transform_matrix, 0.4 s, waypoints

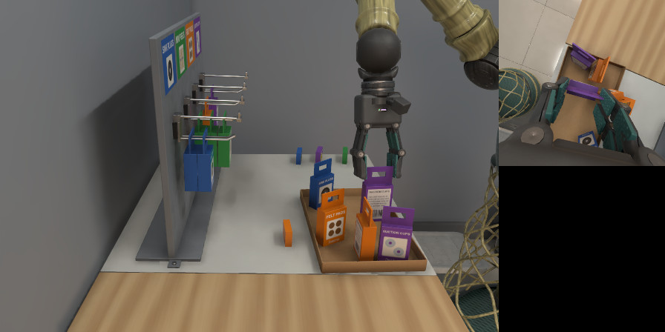R 733 -65 162, 13 22 -97, 86 -51 0, 55. Camera 1418 490 522, -52 -76 -38, -83 56 -1
matrix: 0.492 0.861 0.127 0.733 0.832 -0.508 0.223 -0.065 0.256 -0.004 -0.967 0.162; gripper: 0.055

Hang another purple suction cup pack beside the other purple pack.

matrix: 0.730 0.656 0.194 0.708 0.633 -0.755 0.172 -0.135 0.259 -0.003 -0.966 0.230; gripper: 0.053
